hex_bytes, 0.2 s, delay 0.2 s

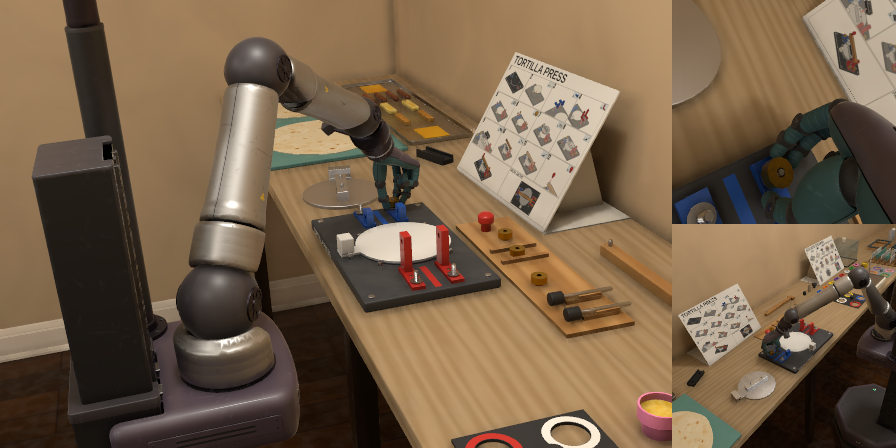R 73 637 1624, -1 100 -2, 63 2 77, 28, tips 14 25 124, 24 69 125, 6 68 125, -10 41 62, -21 40 56. Base. Camera 682, -3 39 92, 100 7 0

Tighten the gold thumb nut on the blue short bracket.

80A80280C80B7EE93CEE88078887E17EA7C67F27FF7C87E880180D7E27FD7FF7F1800800800
